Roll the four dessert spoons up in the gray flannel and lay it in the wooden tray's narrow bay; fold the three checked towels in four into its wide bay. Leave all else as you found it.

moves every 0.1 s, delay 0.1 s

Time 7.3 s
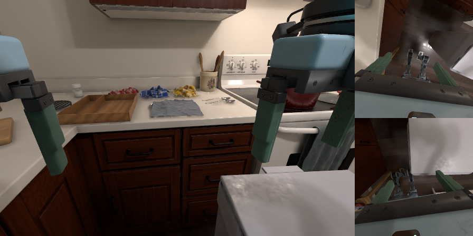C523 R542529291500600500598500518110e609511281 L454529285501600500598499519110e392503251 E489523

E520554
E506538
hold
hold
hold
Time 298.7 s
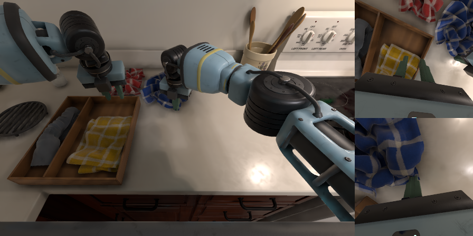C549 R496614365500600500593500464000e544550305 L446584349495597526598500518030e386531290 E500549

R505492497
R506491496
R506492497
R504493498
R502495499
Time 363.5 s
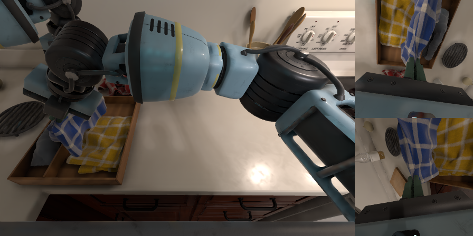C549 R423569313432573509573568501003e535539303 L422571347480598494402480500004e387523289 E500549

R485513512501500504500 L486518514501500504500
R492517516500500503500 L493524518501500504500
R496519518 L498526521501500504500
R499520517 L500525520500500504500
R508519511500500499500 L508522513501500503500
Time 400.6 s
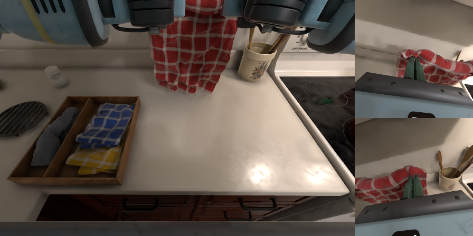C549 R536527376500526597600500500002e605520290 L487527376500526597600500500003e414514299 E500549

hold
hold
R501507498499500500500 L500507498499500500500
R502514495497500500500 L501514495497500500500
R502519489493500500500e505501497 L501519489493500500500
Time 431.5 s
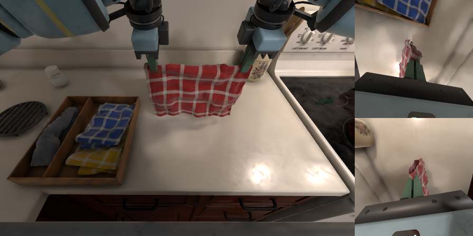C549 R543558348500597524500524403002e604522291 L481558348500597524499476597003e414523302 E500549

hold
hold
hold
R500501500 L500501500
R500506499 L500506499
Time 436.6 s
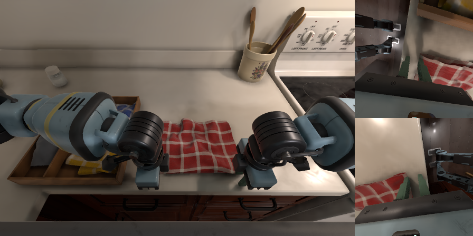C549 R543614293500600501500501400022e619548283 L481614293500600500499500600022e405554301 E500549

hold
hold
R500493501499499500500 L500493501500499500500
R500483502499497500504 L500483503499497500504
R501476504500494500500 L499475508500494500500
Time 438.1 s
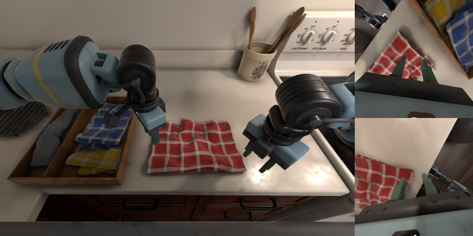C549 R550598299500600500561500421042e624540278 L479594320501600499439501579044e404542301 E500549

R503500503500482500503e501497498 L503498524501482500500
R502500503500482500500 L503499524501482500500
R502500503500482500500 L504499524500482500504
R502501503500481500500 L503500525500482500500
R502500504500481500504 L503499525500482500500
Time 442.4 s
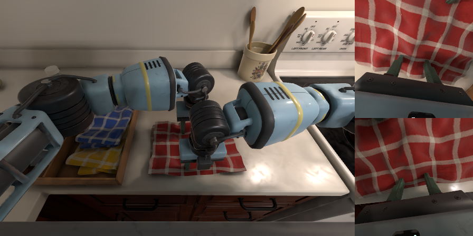C549 R513614302499600503600500507052e589548302 L510614336500600497400500492054e440553306 E500549

hold
L500501500
L500502500
R500502500 L500503500
hold
hold
R500503500 L500503500
L500504500
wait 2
R500503500500500500497 L500504500499500500496
L499503500
R499502500500500499497 L498503500500500500496
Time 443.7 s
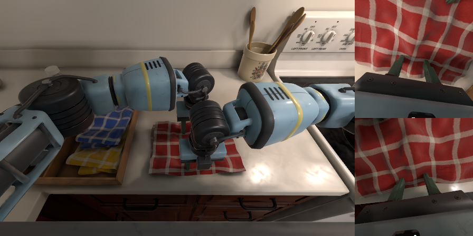C549 R512614302499600504600501507049e589548302 L510614336500600497400500492050e440553306 E500549

hold
R499503500500500500496 L498503500499500500495
R499503500
R499502500500500500495 L498504500500500500496
R498502500 L497504500
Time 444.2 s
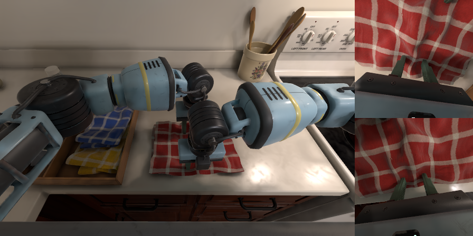C549 R512614302499600504600500507037e588548302 L509614336501600497400500493038e439553306 E500549

R498503500500500500496 L497503500499500500496
L497503500
R499503500500500500495 L498504500500500500496
R498502500 L497504500
R498502499500500500496 L497504500500500500495
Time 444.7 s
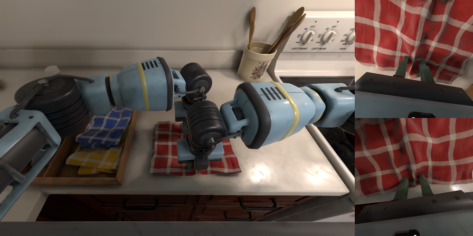C549 R511614302499600504600500507029e588548303 L509614336501600497400501493030e438553307 E500549

hold
R499503500500500500495 L498503500499500500496
R499503500 L497504500
R498503500499500500496 L497504500500500501495
hold
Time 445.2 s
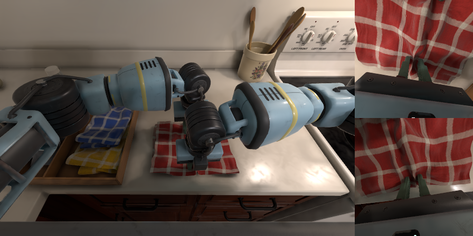C549 R510614302499600504600500507017e587548303 L508614336501600497400500493017e438553307 E500549

R499502500500500500495 L498504501500500500496
R498502500 L497504500
R498503500500499500496 L497504500499500500496
R498503500 L497504500
R498503500500500500497 L497504501500500501496
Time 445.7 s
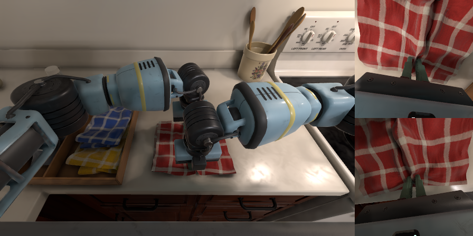C549 R509614302499600504600500508010e586548303 L507614336501600497400501493011e437553307 E500549

L497504501
R499503500 L497504501
R498502500
L497504500
R499503500
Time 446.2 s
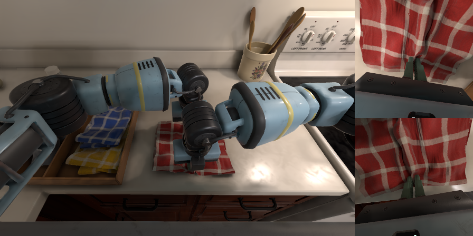C549 R509614302500600504600500507007e585548303 L507614336501600497400501493006e436553307 E500549

hold
hold
R500497500 L498497501
R499490500499501500500 L498490501
R497481501 L497481501499500501495
R495475501500501502495 L495475501
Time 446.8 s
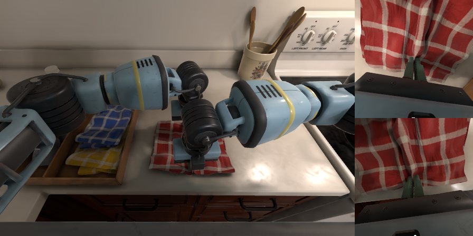C549 R508612302500600504600500507005e585547303 L506612336500600497400500493005e436552306 E500549

R491474501500501504500 L491473501499501501500
R487475502500501505500 L489474502
R485475502500501505500 L487474503499501501500
R485474502500501505500 L487474503499502501500
R486474502500501505500 L487475502
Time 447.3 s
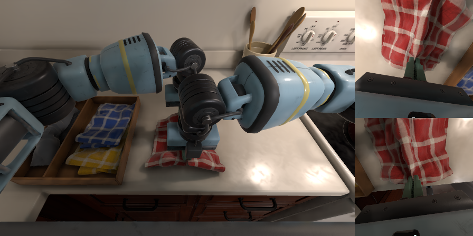C549 R503598303493600504600507505003e584541304 L501598337499600495400499494004e432544307 E500549

R486475502501501505500 L487475502499501501500
R486475502501502505500 L487474503499501502500
R486475502500502506500 L487475503499501502500
R486475502500501506500e496486499 L488475503499501501500
R486475502500501505500e495487500 L488475502499502501500
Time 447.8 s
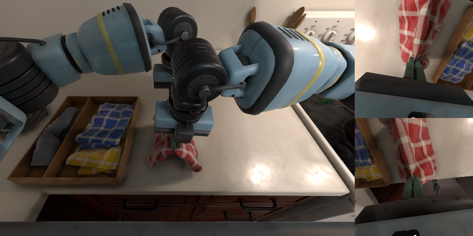C549 R494582304482598505598518502002e581534304 L493582338496600494400496497004e427535306 E500549

R485474502500501505500e494490500 L487474503e494477497
R486476502500501505500 L487477503499501501500e495476496
R489479502501501505500 L490479502e495483496
R493487501 L493488501500501501500e497487497
R496493501500501502500 L496493501
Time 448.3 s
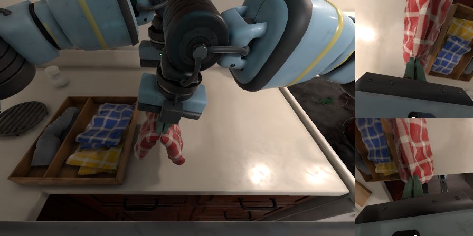C549 R488570305474596506597526501002e578530304 L487570340495600493400495499004e425527305 E500549

L499497501
hold
hold
hold
hold
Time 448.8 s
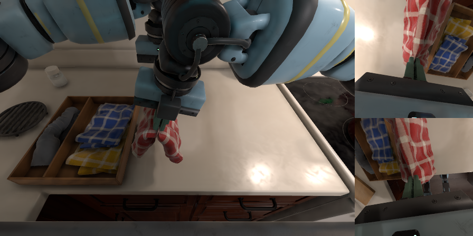C549 R487568305472596507596528500002e578529304 L486568340495600493400495499004e424524304 E500549

hold
hold
hold
hold
hold
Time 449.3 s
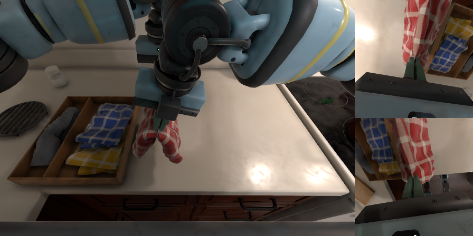C549 R487568305472596507596528500002e578529304 L486568340495600493400495499004e424524304 E500549

hold
hold
hold
hold
R493499500500500502500 L493499500500500501500
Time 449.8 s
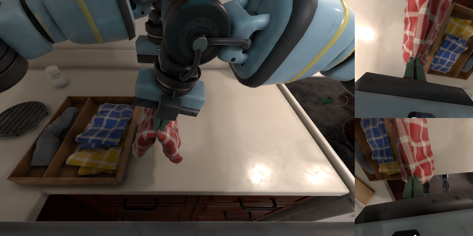C549 R487568305472596507596528500002e578529304 L486568340495600493400495499004e424524304 E500549

R485498501500500504500 L485498500
R476498501500500506500 L476498501500500502500
R469497500500500508500 L469497501e478489493
R467496501501500509500 L467497501500500502500e476487491
R467496501501500510500 L467496501501500502500
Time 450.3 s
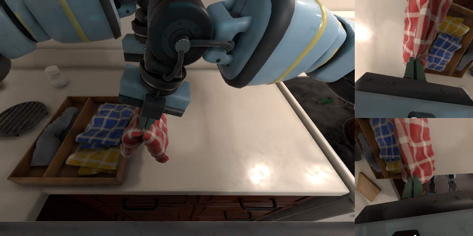C549 R475567306463593507593537500002e570531305 L475567340492599493400492499004e414521301 E500549

R468497501500500509500 L468498501501500503500
R468497501500501509500 L468497501500501503500
R468497501501501509500 L468497501500501503500e480492490
R467498501501500510500 L467498501500500503500e480489488
R467498501500500510500 L468498501500500503500e480493488
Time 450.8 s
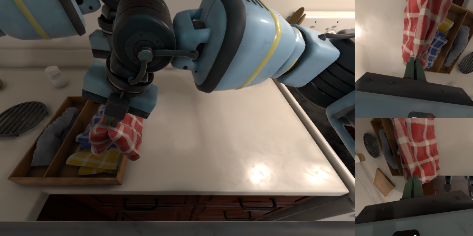C549 R457565306448585508585552500002e560535306 L457566340487599494401487500004e402518296 E500549

R467499501500500509500 L468499502500500503500
R468501501500500509500 L468501502500500503500
R467500501500500510500 L467499502501500503500
R467500501500500510500 L467500502500500503500
R467500501500500509500 L467501501500500503500e485495489
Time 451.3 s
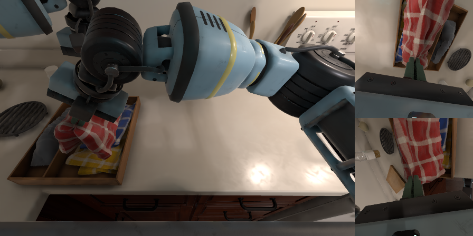C549 R439565307434575508575566500002e549540306 L438565341482598494402482499004e392518291 E500549

R468501501500500509500 L467501502500500503500e486491486
R468500501500500509500 L468499502500500503500
R468500501500500509500 L468500501500500503500
R468500501501500510500 L468500502500500503500
R468501501500500510500 L468501502500500503500
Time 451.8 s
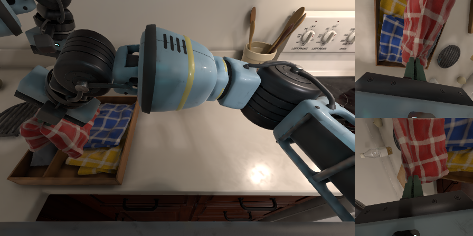C549 R421565308422563508563578500002e538546304 L420565342478597494403478499004e384517284 E500549

R470502502500500509500 L470502502500500504500
R478510502500500506500 L478509502501500504500
R488520503500500504500 L487517503500500504500
R495526504 L495523503500500505500
R501528504500501500500 L501525504500500505500
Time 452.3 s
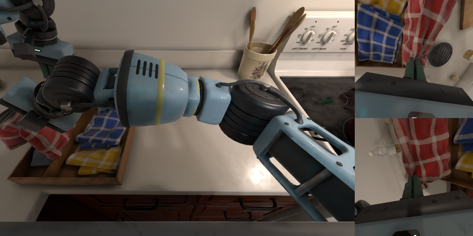C549 R409571309416553508553585500002e531554301 L408571343471596494404471499004e381520283 E500549

R511524502500501497500 L511522502500501504500e509503509
R520519501501501494500 L520518501
R525516500501501492500 L526516500501500501500
R527516500501501491500 L527517500
R526517500500500491500 L526518501
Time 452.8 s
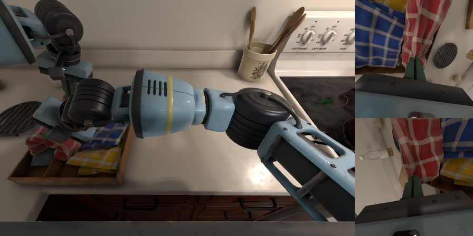C549 R417583310421561510561579500002e538556303 L417582344466594495406466499004e387523289 E500549

R525519500500500491500 L524520500500500499500
R524520500501500490500 L524521500500500498500
R524520500501501490500 L524521500500500498500
R524520500500501490500 L524522500500500498500
R525520500500500490500 L525522500500500498500
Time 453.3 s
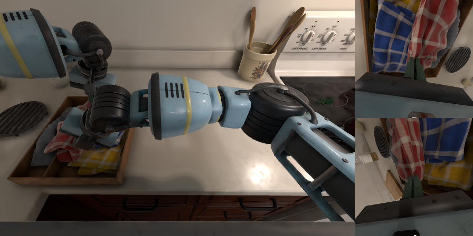C549 R431594310433574512574567500002e546555305 L431593344469595494405468499004e394528295 E500549

R525520500501500490500 L525521500500500498500
R524519500501501491500 L524521500500500498500
R519516500500501493500 L518517500500500498500
R513511500500500494500 L513512500
R507506500 L507505500
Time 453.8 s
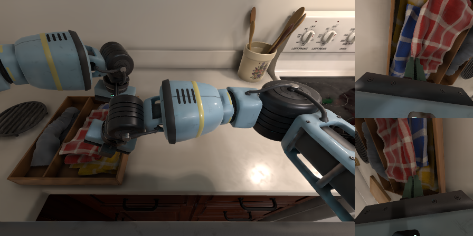C549 R443603310446583513584555500002e550555306 L442604344472596494404472499004e401534299 E500549

L502502500
hold
hold
R502502500500500498500 L502502500500500498500e500498500
R505504500500500496510 L505504500500500496510
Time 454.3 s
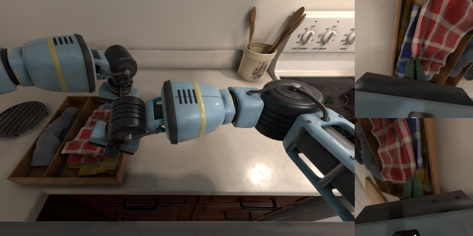C549 R445605310448585513585552500002e550554306 L444605344473596494404473499004e402534299 E500549

R504503500500500497507 L503503500500500498506
hold
hold
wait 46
R500500500500500500506 L500500500500500499506
R499499500 L500499500
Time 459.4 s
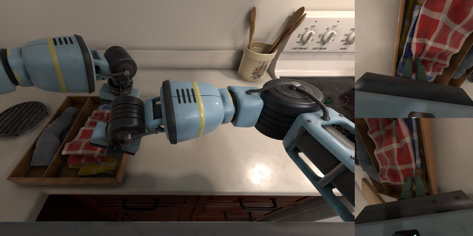C549 R446605310450586513587550500010e550554306 L445606344476597494403476499013e401534299 E500549

R499497500 L500498500
R502492500 L502493500
R506487500 L506487500
R510480500 L511479500
R513476500 L512474500
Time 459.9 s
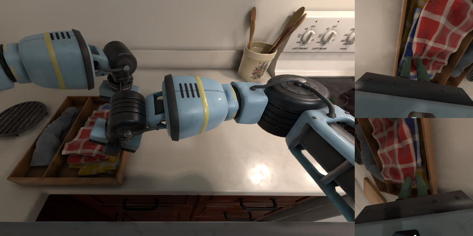C549 R447601310450586513587550500015e551552306 L447602344476597494403476499015e402533299 E500549

R509484500 L508483499
L503495499
hold
R499500500
R501499500500500500503 L500499501500501500503
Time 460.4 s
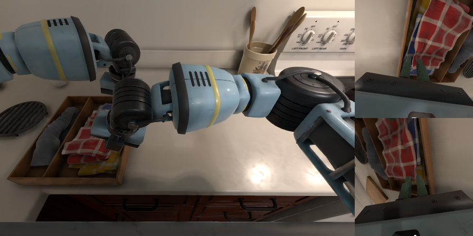C549 R450595310450586513587550500015e554548307 L450596344476597494403476499015e404529300 E500549

R506496500499500498500 L499497501500503498500
R512492500497499495509 L499493502500506495505
R519487500496498492500 L497489503501509491500
R524484500495497491514 L496487503501512488506
R527485499494497490500e510482500 L496486504501514488500
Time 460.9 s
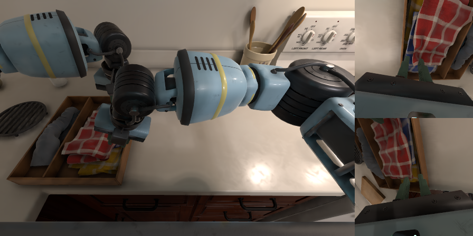C549 R458590310459591507591541500029e557543307 L448591345488599498401488512030e397529296 E500549

R529486500494498490505 L496487504501515490507
R532489501496498491500 L496491504500515493500
R535493502497499493504 L495495505499516496507
R536496501499500494500 L495497506500517498500
R538498501500500494504 L495498505500518499508
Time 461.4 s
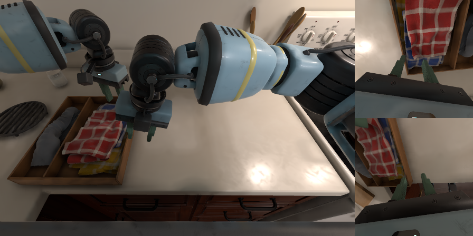C549 R476585310474596500596526500038e568537306 L446587348500600500409500542044e392530294 E500549

R538498502500500494500 L494499505500518500500
R538498502500500494504 L494499505500518500507
R539498502500500494500 L494499505500518500500
R539499502500500494504 L494499506500518500507e501497500
R539499501499500494500 L494499506500518500500
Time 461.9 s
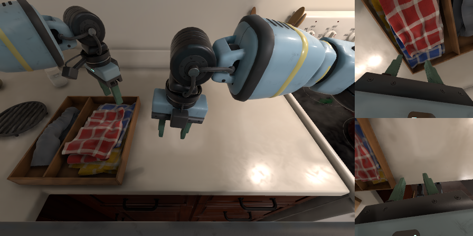C549 R498584311484599500599516500050e583535303 L442586351500600500429500571066e391530294 E500549

R538498501499500494504 L494499505500518500508
R538498502500500494500e526494490 L494500505500518500500
R538498502500500494504e525493489 L494499506500518500507
R538498501500500494500e525496488 L494499505500518500500
R537498501500500495500e525497487 L494499505500518500504
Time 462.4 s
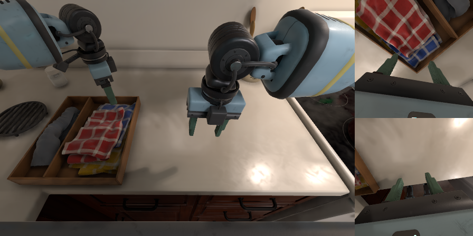C549 R519583312495600500600505500058e598533298 L439586354500600500458500591081e391531294 E500549

R530498501500500496500 L495499504500515500500
R521499501500500497500 L497500503500510500500
R511499501500500498500 L498500502500505500500
R503500501500500499503
hold
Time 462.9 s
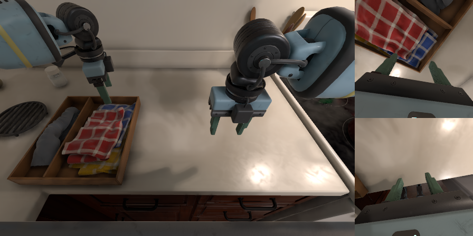C549 R529582312500600500600500500061e604532294 L437586355500600500473500596084e391531294 E500549

hold
hold
hold
L501502494500502500500
L501505488500505500500
L501509482500507500500
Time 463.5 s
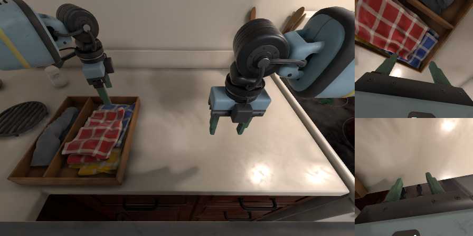C549 R529582313500600500600500500061e604532294 L438587352500600500477500597084e390532293 E500549

L502512477500509500500
L503513474500510500500
L503513474500510500500
L504514476500509500500
L505515480500508500500
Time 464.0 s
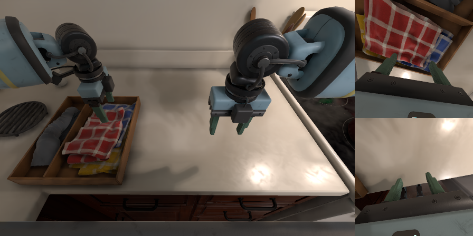C549 R529582313500600500600500500061e604532294 L439593340499600501493499600084e384534289 E500549

L509519488500505500500
L512522496
L515524499e511506509
L515523500
L511519500
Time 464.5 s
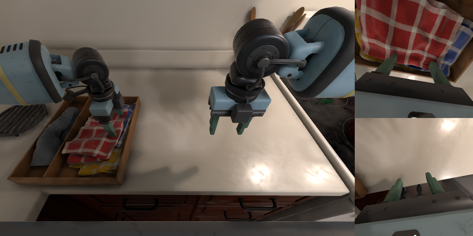C549 R529582313500600500600500500061e604532294 L446606336499600501499499600085e385539291 E500549

L506514500
L502507501
L501503500
hold
hold
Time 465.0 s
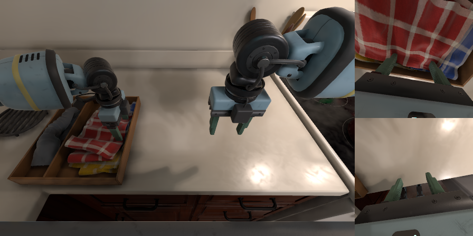C549 R529583313500600500600500500061e604532294 L448610336499600501499499600084e387541292 E500549

hold
L500501500
L500502500
L500503500
hold
L500503500
L500503501500500500500
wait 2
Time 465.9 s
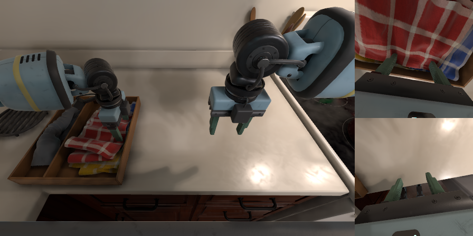C549 R529583313500600500600500500061e604532294 L448610336500600500499500600085e387541292 E500549

L500501500
L500495500
L499487500
L498477500
L496471499500501500500
